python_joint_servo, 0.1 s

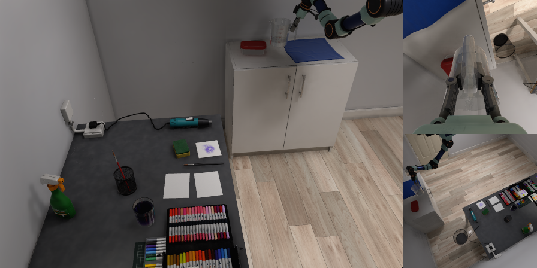R joints -2 45 71 18 -105 -54, 601 93 278, 15 31 -94, -89 45 1, 19. Torso joints 408. Base. Camera -1206 990 1107, 75 -13 -64, -20 -98 -4
arm.servo_j([-0.038, 0.792, 1.233, 0.319, -1.841, -0.946])
arm.gripper.move(0.019)
torso.move(0.408)
base.move(0.000, 0.000, 0.000)

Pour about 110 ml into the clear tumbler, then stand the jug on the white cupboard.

arm.servo_j([-0.034, 0.789, 1.226, 0.326, -1.828, -0.951])
arm.gripper.move(0.000)
